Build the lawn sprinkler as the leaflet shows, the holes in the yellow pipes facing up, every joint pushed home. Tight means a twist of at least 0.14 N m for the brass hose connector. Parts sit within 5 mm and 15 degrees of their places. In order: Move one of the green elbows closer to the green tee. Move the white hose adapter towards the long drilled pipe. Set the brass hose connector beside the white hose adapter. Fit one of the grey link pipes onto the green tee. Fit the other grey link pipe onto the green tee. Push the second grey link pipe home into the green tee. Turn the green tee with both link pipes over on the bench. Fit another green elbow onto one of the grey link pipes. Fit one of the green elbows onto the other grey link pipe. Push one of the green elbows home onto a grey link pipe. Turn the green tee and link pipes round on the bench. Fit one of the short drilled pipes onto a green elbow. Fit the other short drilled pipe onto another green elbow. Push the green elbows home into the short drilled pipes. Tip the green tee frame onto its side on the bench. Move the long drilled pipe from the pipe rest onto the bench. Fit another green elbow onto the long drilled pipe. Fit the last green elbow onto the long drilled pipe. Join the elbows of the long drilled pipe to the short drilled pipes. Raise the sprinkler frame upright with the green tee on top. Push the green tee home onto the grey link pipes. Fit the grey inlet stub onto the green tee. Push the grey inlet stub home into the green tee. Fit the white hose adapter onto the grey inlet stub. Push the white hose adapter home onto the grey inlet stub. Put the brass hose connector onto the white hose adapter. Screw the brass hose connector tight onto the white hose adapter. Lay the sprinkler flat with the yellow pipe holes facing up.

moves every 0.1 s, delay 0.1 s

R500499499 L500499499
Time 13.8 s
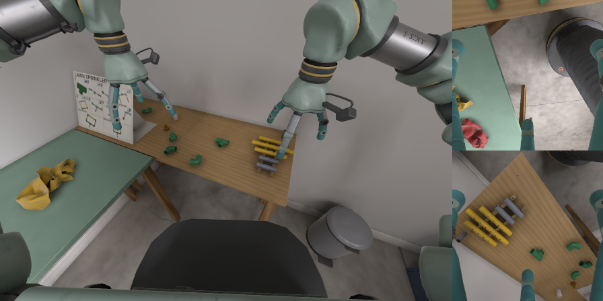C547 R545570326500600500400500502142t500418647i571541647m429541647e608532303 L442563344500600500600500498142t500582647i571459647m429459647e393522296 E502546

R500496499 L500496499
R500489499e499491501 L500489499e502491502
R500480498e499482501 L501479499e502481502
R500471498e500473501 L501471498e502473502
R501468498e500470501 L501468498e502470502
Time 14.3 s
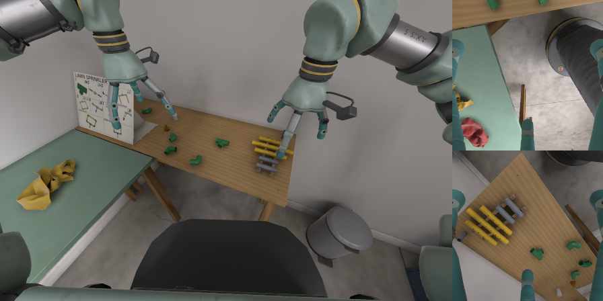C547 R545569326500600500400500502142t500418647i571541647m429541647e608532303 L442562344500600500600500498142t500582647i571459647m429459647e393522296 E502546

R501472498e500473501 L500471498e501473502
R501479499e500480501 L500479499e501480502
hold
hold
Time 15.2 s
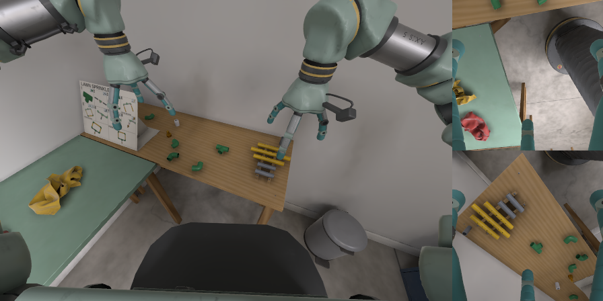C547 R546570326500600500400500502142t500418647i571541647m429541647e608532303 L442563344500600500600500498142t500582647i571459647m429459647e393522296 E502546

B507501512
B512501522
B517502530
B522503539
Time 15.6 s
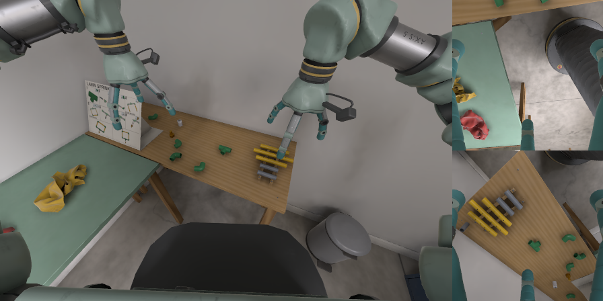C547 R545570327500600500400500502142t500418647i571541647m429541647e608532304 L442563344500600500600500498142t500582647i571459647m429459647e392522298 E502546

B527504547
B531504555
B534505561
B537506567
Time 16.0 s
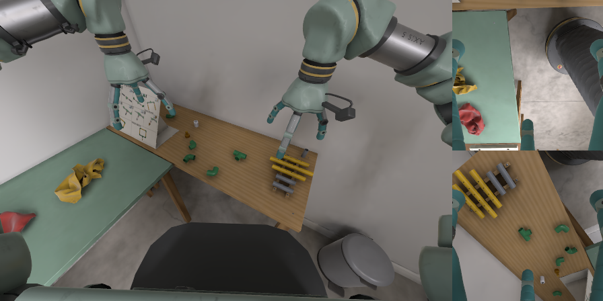C547 R545570327500600500400500502142t500418647i571541647m429541647e608532304 L442563344500600500600500498142t500582647i571459647m429459647e393522297 E502546

B540507573
B544507578
R498499499 B546507582
B547508585
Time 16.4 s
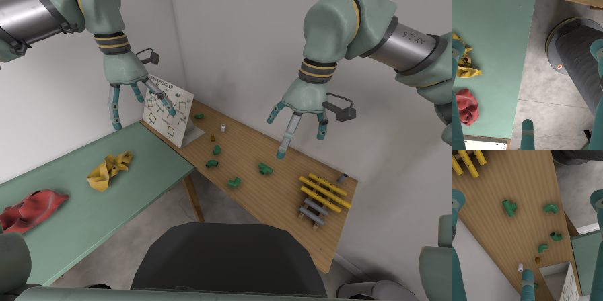C547 R545570327500600500400500502142t500418647i571541647m429541647e608532304 L442563344500600500600500498142t500582647i571459647m429459647e392522297 E502546

B548509587
B549509588
B549508588
B548508587
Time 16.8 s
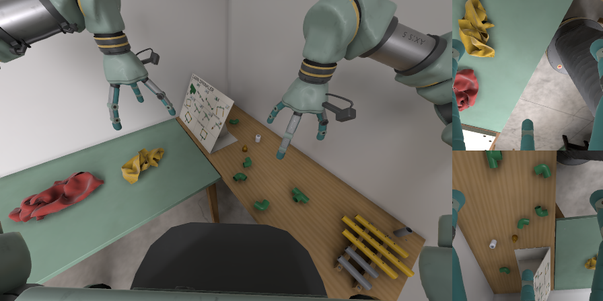C547 R545570326500600500400500502142t500418647i571541647m429541647e605532309 L442563344500600500600500498142t500582647i571459647m429459647e390522295 E502546

B547508585
B546508583
B544507579
B541507574
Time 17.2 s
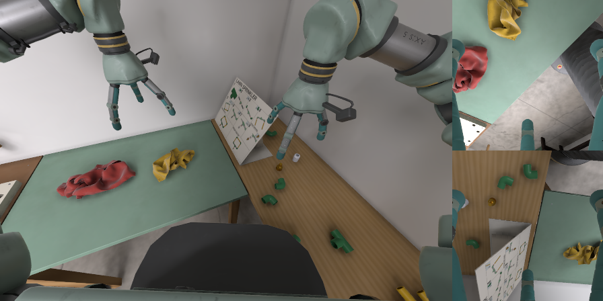C547 R545570326500600500400500502142t500418647i571541647m429541647e608532303 L442563344500600500600500498142t500582647i571459647m429459647e392522296 E502546

B538506568
B535505563
B531504556
B527504548
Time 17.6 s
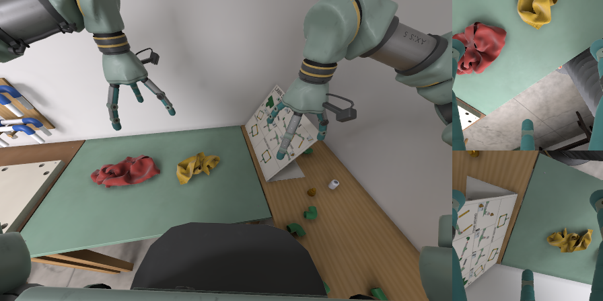C547 R545570326500600500400500502142t500418647i571541647m429541647e607532306 L442563343500600500600500498142t500582647i571459647m429459647e391522295 E502546

B522503540
B518502532
B513501523
B508501513
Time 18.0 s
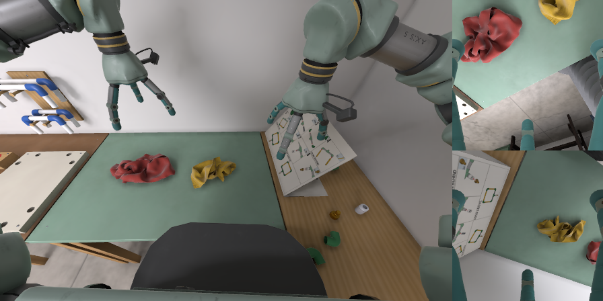C547 R545570326500600500400500502142t500418647i571541647m429541647e608532304 L442563343500600500600500498142t500582647i571459647m429459647e392522295 E502546

hold
hold
hold
hold
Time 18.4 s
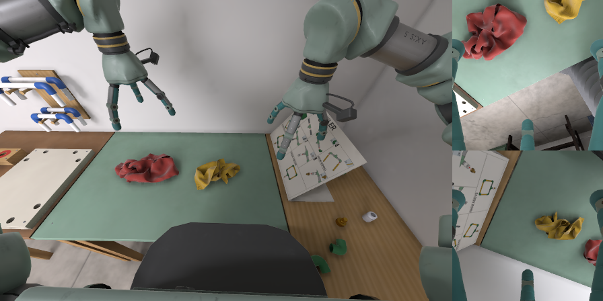C547 R545570326500600500400500502142t500418647i571541647m429541647e608532303 L442563343500600500600500498142t500582647i571459647m429459647e393522296 E502546

hold
hold
hold
hold
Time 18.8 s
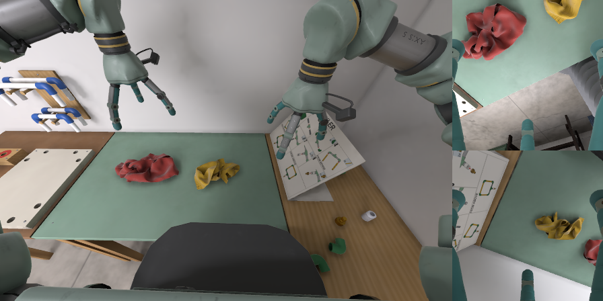C547 R545570326500600500400500502142t500418647i571541647m429541647e608532303 L442563344500600500600500498142t500582647i571459647m429459647e393522296 E502546

hold
E496501
E477503
E446508
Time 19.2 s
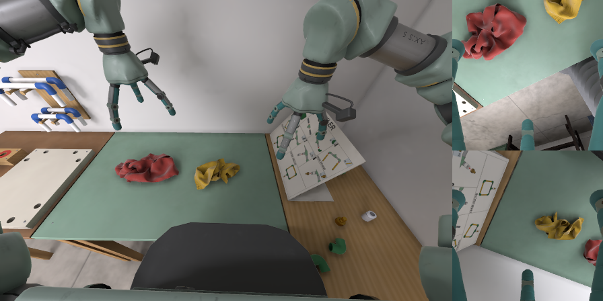C547 R545570327500600500400500501142t500418647i571541647m429541647e608532304 L441563343500600500600500499142t500582647i571459647m429459647e392522296 E501546

E410513
E384517
E373519
E382517
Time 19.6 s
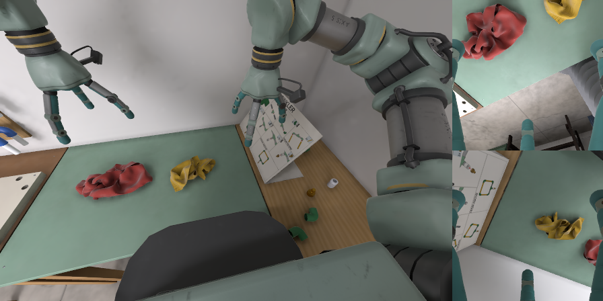C550 R515569335500600500404500473142t500418647i571541647m429541647e582531330 L411562322500600500596500527142t500582647i571459647m429459647e378521262 E485549

R501499499 L501499499 E408514
E444508
hold
hold
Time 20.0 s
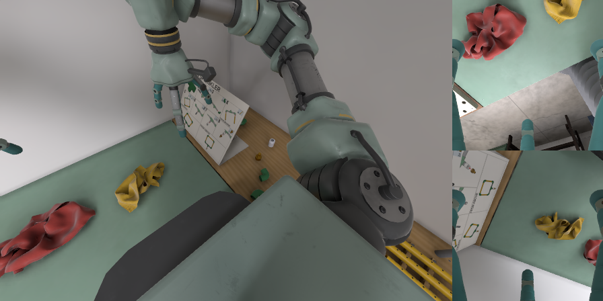C553 R470568331500600500423500436142t500418647i571541647m429541647e533530355 L381561276500600500576500564142t500582647i571459647m429459647e375520208 E461552

hold
hold
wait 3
Re502492498
Re506483496
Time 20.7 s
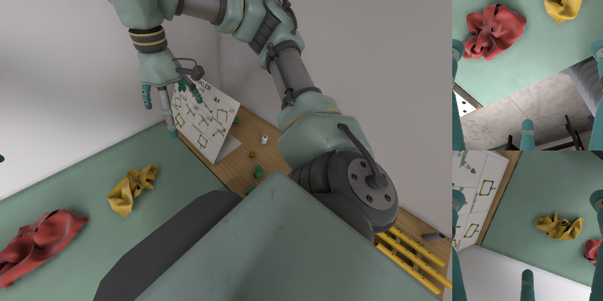C553 R467568330500600500426500433142t500418647i571541647m429541647e529530356 L379561272500600500574500567142t500582647i571459647m429459647e376520204 E459553

Re508475493
Re509472492
Re508472491
hold
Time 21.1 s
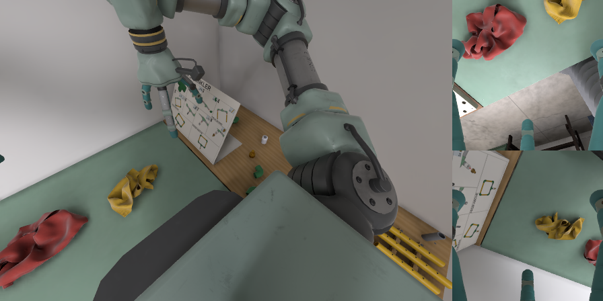C554 R467568330500600500426500433142t500418647i571541647m429541647e531524354 L379561272500600500574500567142t500582647i571459647m429459647e376520204 E459553

Re503487495
hold
hold
hold
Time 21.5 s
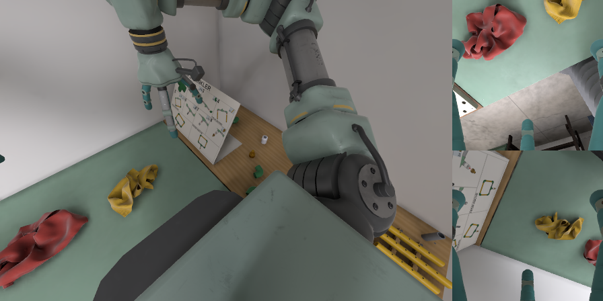C553 R467568330500600500426500433142t500418647i571541647m429541647e533518352 L379561272500600500574500567142t500582647i571459647m429459647e376520204 E459553

hold
R515496504500503500500t500507500i494497500m506497500
R531493510500507500500t500512500i490494500m510494500
R549490517500511500500t500511500i490494500m510494500
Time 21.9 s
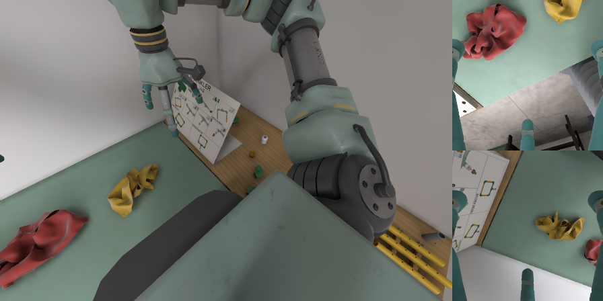C553 R469567330500600500425500434139t500423647i567539647m433539647e534518352 L379561272500600500574500567142t500582647i571459647m429459647e376520204 E459553

R561489522500514500500t500509499i491495499m509495499
R568491524500515500500t500506500i491495500m509495500
R570493525500516500500t500505500i490494500m510494500
R570496524500516500500t500505500i490494500m510494500
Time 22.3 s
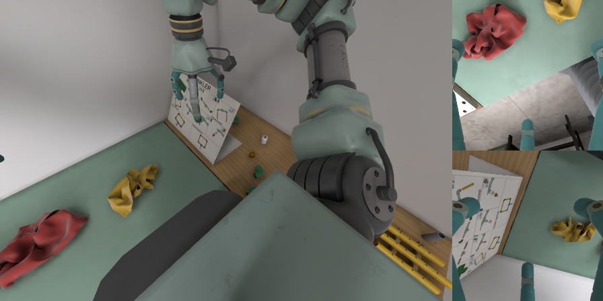C554 R486565338500600500416500445112t500435647i555532647m445532647e551519352 L379561272500600500574500567142t500582647i571459647m429459647e376520204 E459553

R569497524500516500500t500507500i490494500m510494500
R569498524500515499500t500508500i490494500m510494500
R569499525500515499500t500508500i490494500m510494500
R569503524500516499500t500508500i490494500m510494500
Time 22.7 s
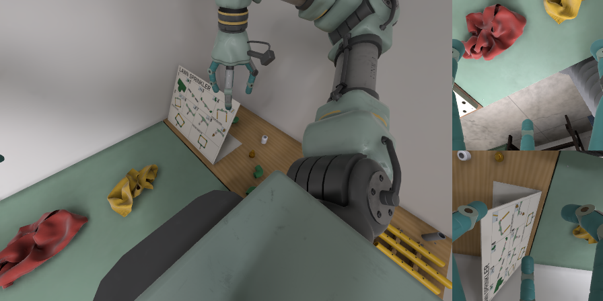C554 R508564346499600500408499460087t500443647i542524647m458524647e573524349 L379561272500600500574500567142t500582647i571459647m429459647e376520204 E459553

R568509524500517500500t500509500i490494500m510494500
R564521522500518500500t500509500i490494500m510494500
R557533520501518499500t500511500i495497500m505497500
R547547516501518499500t500512500i496498500m504498500
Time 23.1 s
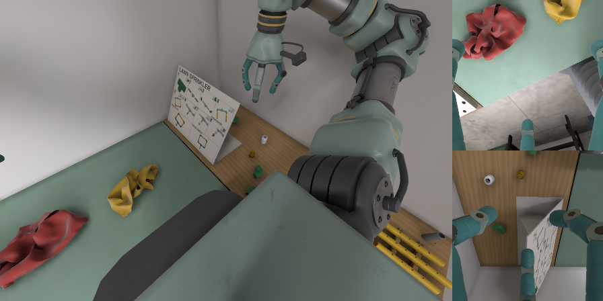C553 R530569355499600499402499480059t500456647i530517647m470517647e594537341 L379561272500600500574500567142t500582647i571459647m429459647e375520204 E459553

R537557512501517499500t500512500
R529564509500517499500t500508498i487493496m513493496
R524567507500516499500t500503500i499500500m501500500
R522568506500516500500t500501500
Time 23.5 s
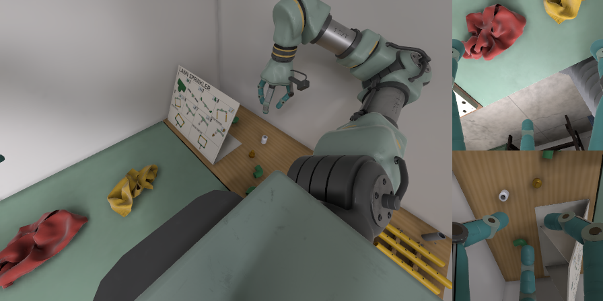C554 R541588359500600500400500499041t500467646i523513645m477513645e603550335 L379561272500600500574500567142t500582647i571459647m429459647e375520204 E459553

R521568505501516500500e517528481
R520566505501515500500e514526482
R519563505501514500500i501500500m499500500e511519486
R516553505500512500500e509511489
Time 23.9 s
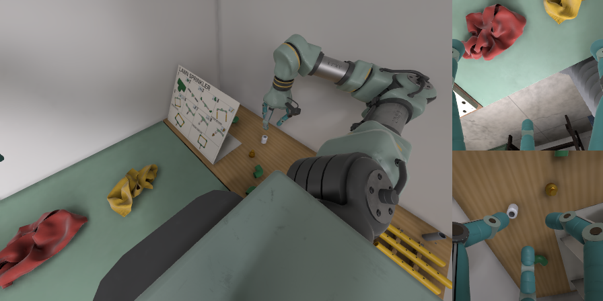C553 R547610362500600500401500515048t500468646i527516647m473516647e609559329 L379560272500600500574500567142t500582647i571459647m429459647e375520204 E459553

R513542503500510500500e505505493
R508526501e504501496
hold
R502504499
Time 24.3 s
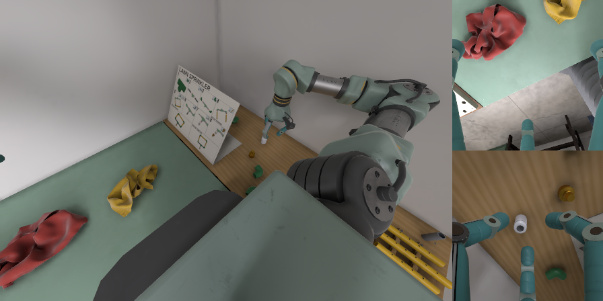C554 R550621363500600500403500524048t500468646i528516647m472516647e611560327 L379561272500600500574500567142t500582647i571459647m429459647e375520204 E459553

hold
hold
R500498499
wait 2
R500497498
R499496497
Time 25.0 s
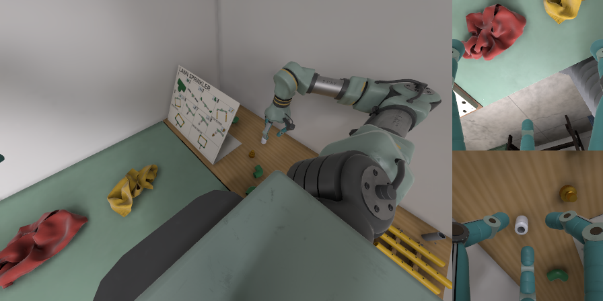C553 R551621363500600500403500524048t500468646i528516647m472516647e611560326 L379560272500600500574500567142t500582647i571459647m429459647e375520204 E459553

hold
hold
hold
R503488499
R504481502
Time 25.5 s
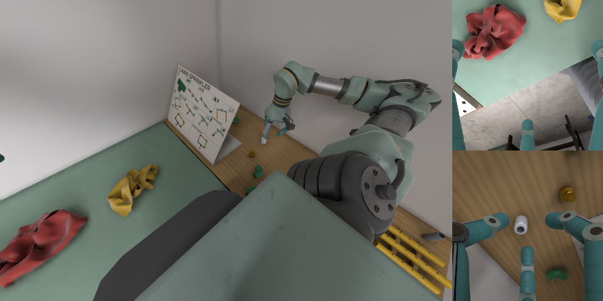C553 R550621362500600500403500524048t500468646i528516647m472516647e611560326 L379560272500600500574500567142t500582647i571459647m429459647e375520204 E459553

R494480515
R480487531
R467493545
R460498551
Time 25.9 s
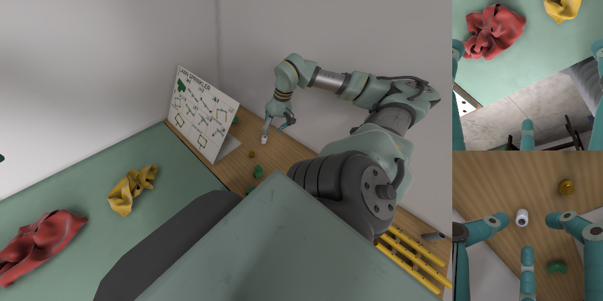C553 R549616366500600500403500524048t500468646i528516647m472516647e609558329 L379560272500600500574500567142t500582647i571459647m429459647e375520204 E459553

R458502552
R458506551
R459510550
R460515549
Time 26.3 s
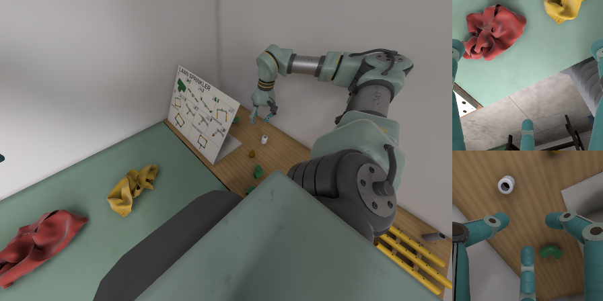C554 R535617384501600499403501524048t500468646i528516647m472516647e590547345 L379561272500600500574500567142t500582647i571459647m429459647e376520204 E459553

R460520548
R460524547
R461527545
R464528542
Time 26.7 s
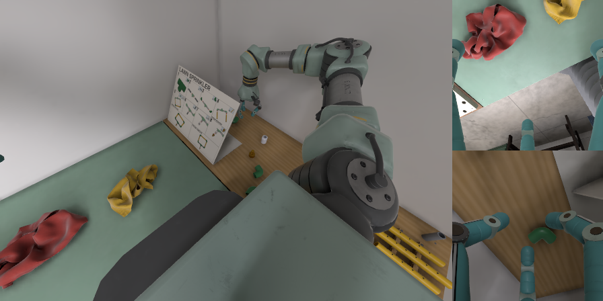C554 R524623398501600499403501524048t500468646i528516647m472516647e575547353 L379560272500600500574500567142t500582647i571459647m429459647e375520204 E459553

R472528532
R481526521
R490518510
R496510503
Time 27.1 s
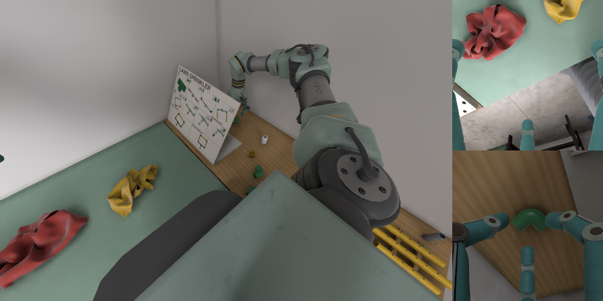C554 R514633410500600499403501524048t500468646i528516647m472516647e557553358 L379561272500600500574500567142t500582647i571459647m429459647e376520203 E459553

hold
hold
hold
hold
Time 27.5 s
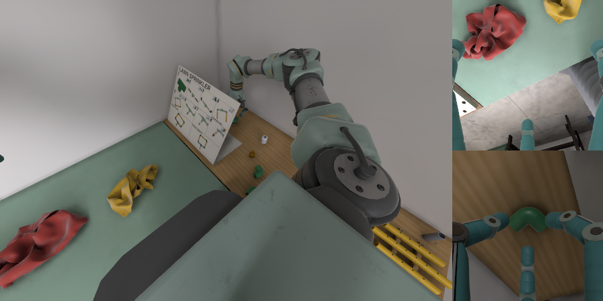C554 R513635411500600500403500524048t500468646i528516647m472516647e556554358 L379560272500600500574500567142t500582647i571459647m429459647e376520204 E459553

R499509499501501500500
R498520500501502501500
R498526499
R499526499500502500500
R500523499
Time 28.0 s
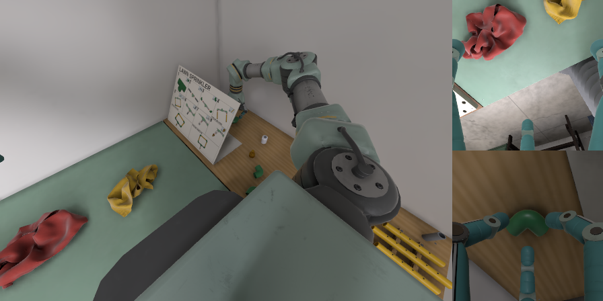C554 R512641411500600500403500525048t500468646i528516647m472516647e554558358 L379560272500600500574500567142t500582647i571459647m429459647e376520204 E459553

R500521499500501500500
R500514499
hold
hold
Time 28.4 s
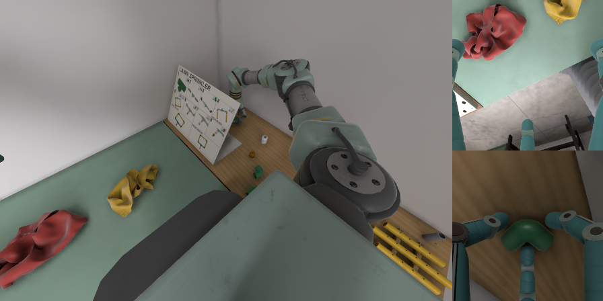C554 R512647411500600500403500526048t500468646i528516647m472516647e552561358 L379560272500600500574500567142t500582647i571459647m429459647e376520204 E459553

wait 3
R501499498
hold
hold
Rt500504500i495497500m505497500
hold
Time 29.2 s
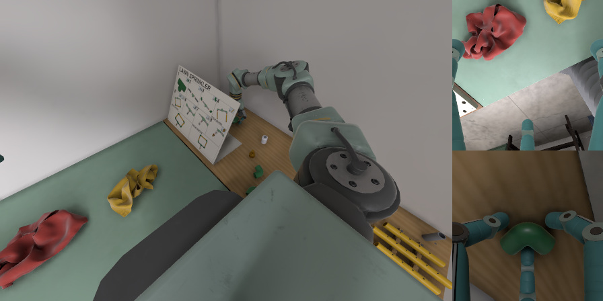C554 R513648411500600500404500526046t500469646i527515647m473515647e552561358 L379560272500600500574500567142t500582647i571459647m429459647e376520204 E459553

Rt500504500
Rt500504500i495497500m505497500
Rt500504500i495497500m505497500
Rt500504500i495497500m505497500
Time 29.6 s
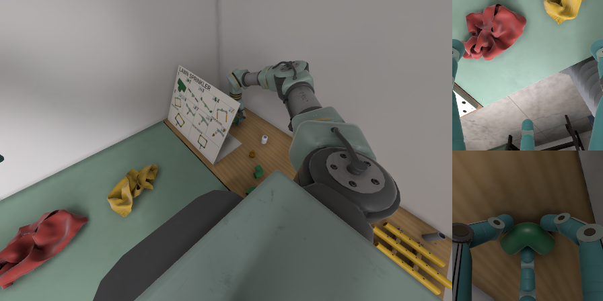C554 R513648411500600500404500526035t500473646i521512647m478512647e552561358 L379560272500600500574500567142t500582647i571459647m429459647e376520204 E459553

Rt500504501i499500500m501500500
Rt500502499i495498498m505498498
Rt500508497i487493494m513493494
Rt500513493i480489489m520488489
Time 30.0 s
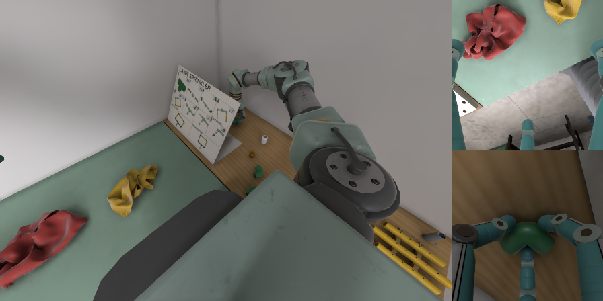C554 R513648411500600500404500526030t500476646i519510647m480511647e552561358 L379560272500600500574500567142t500582647i571459647m429459647e376520204 E459553

Rt500515493i479489488m522488488
Ri480491489
hold
hold
R501490498m522488488
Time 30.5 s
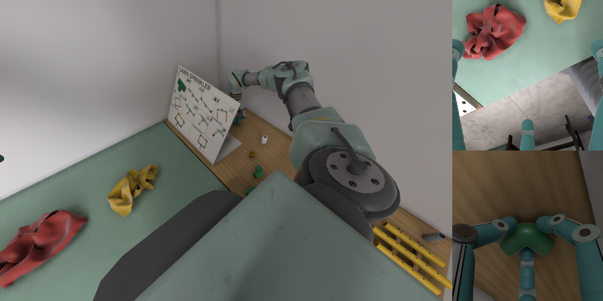C554 R513648411500600500404500526027t500478645i518509646m481511646e552561358 L379560272500600500574500567142t500582647i571459647m429459647e376520204 E459553

R501477498e500484501
R503463495e510477499
R507454491e518472499
R517457480e533474493
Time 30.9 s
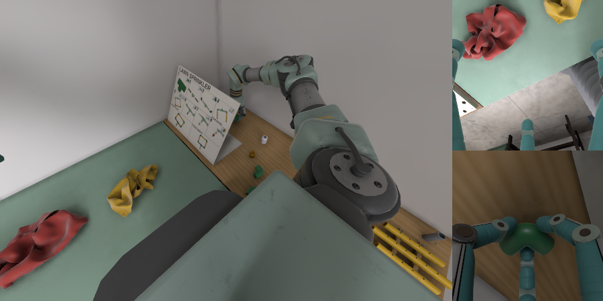C554 R513642410499600500403499526027t500478645i518509646m481511646e554558358 L379561272500600500574500567142t500582647i571459647m429459647e376520203 E459553

R531467468i480492490
R541478456
R548486450
R550490447
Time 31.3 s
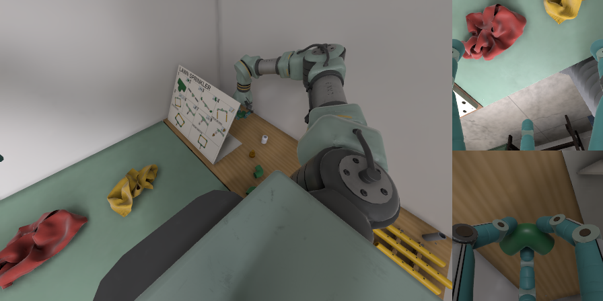C554 R522631401500600501404500526027t500478645i518509646m480511646e568550355 L379560272500600500574500567142t500582647i571459647m429459647e376520204 E459553

R550492447
R550494446
R550496446i480493490
R550497446
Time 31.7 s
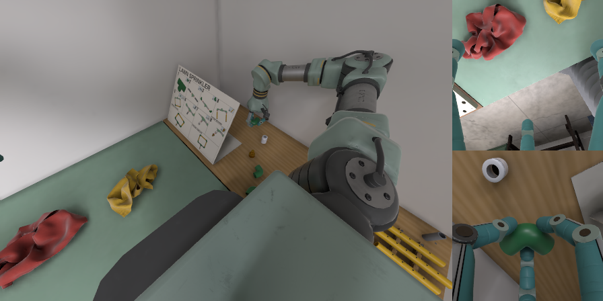C554 R538629386499600501404499526027t500478645i518509646m480511646e590551345 L379560272500600500574500567142t500582647i571459647m429459647e375520204 E459553

R550498446
R550498447
R550499447e546521443
R550499447e543520439
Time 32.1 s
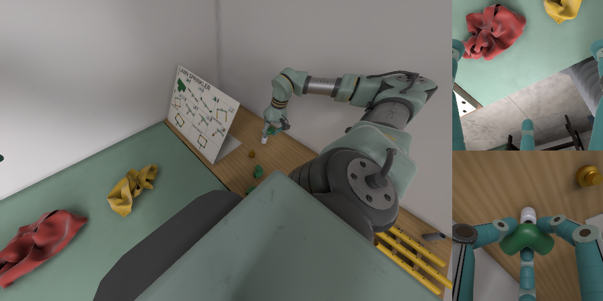C554 R556629368499600501404499526027t500478645i518510646m480510646e612558325 L379560272500600500574500567142t500582647i571459647m429459647e375520204 E459553

R550499447e539520435
R550499446
R550499446
R550499447
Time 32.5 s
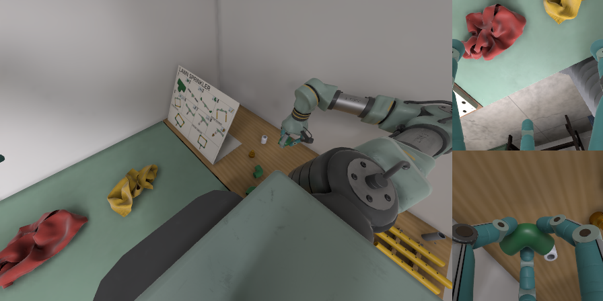C553 R570630354499600501403499526027t500478645i518510646m480510646e621563310 L379561272500600500574500567142t500582647i571459647m429459647e375520204 E459553

R550501447i479494490m522489488e522500426
R550504447e517499424
R550509447e512498423
R549513448e507497424
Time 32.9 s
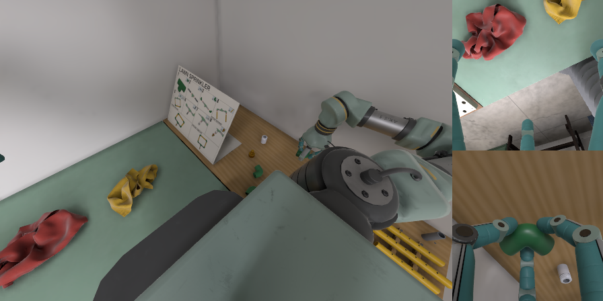C553 R588631336499600501404499526027t500478645i518510646m480511647e631564280 L379561272500600500574500567142t500582647i571459647m429459647e375520205 E459553

R548518449
R544520453e499488440
R538519459e498480454
R529518469e499474471
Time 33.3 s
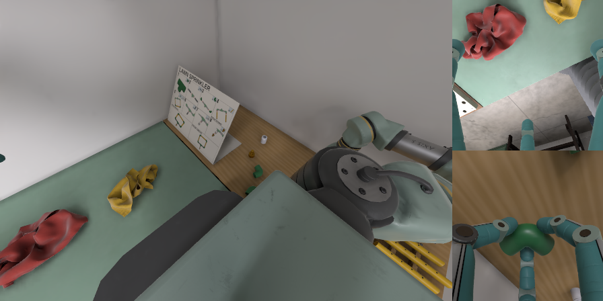C553 R602637322499600500403499526027t500478645i518510646m480511647e631561260 L379561272500600500574500567142t500582647i571459647m429459647e375520205 E459553

R520517479e499479488
R511518488e501483499
R505519494e502487508
R502517497e502491512
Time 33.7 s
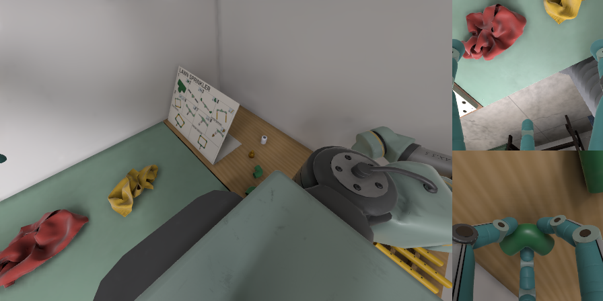C553 R607643317500600500403500526027t500478645i518510646m480511647e631557256 L379561273500600500574500567142t500582647i571459647m429459647e375521205 E459553

Re501495510
hold
Rt499512495m523490488
hold
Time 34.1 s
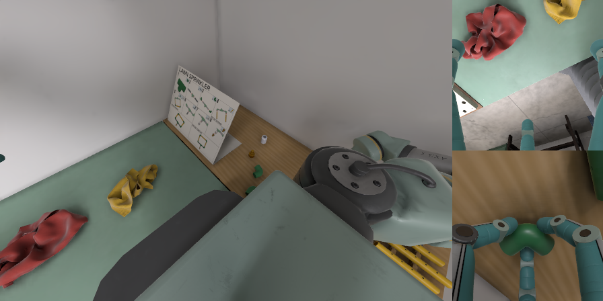C553 R607646316500600500404500526027t500478645i518510646m480511647e631554259 L379561272500600500574500567142t500582647i571459647m429459647e375520205 E459553

hold
hold
hold
R500499500
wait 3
R500502499502500501500
R500504499503500501500e500500496
R500506498505500501500e499500495
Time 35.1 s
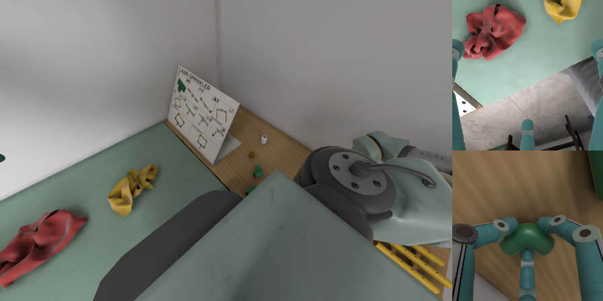C553 R607647317499600502403499526027t500478645i518510646m480511647e631554258 L379561272500600500574500567142t500582647i571459647m429459647e375520205 E459553

R500506498505500501500t499512495i480494491m524490487e500497496
hold
hold
R500500499
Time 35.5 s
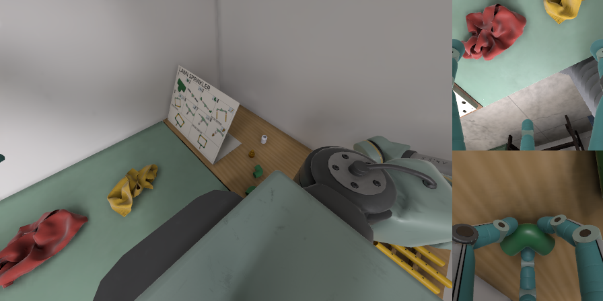C553 R607648317498600506403497526027t500479645i518511646m481511646e631554258 L379560272500600500574500567142t500582647i571459647m429459647e375520205 E459553

hold
hold
Rt500506498i489497496m512494495
Rt500501500i499500500m501500500e501496503
Rt500499500i501501500m499501500
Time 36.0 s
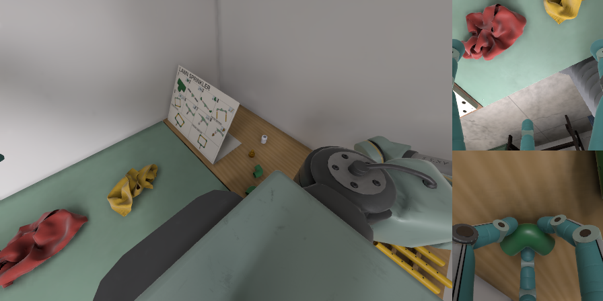C553 R607648317498600506404497526029t500478646i519511646m480512647e631553258 L379560273500600500574500567142t500582647i571459647m429459647e375520205 E459553

Rt500497500i502501500m498501500
Rt500496500i503502500m498501500
Rt500492500i508505500m494504499
Ri509505500m493504499
